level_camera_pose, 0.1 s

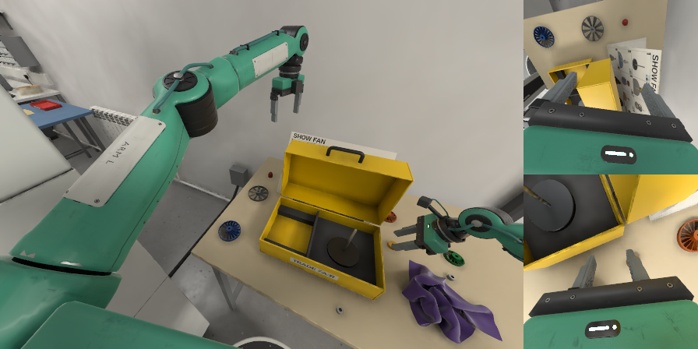R 450 537 305, -38 88 28, 59 0 81, 51. L 87 236 628, 0 100 0, 73 0 69, 110. Base. Camera 629, 0 64 77, 100 0 0
R612634326462588528559500581051 L522559407500600500573500569110 B500500500

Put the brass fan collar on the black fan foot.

R620640331462588528559500580051
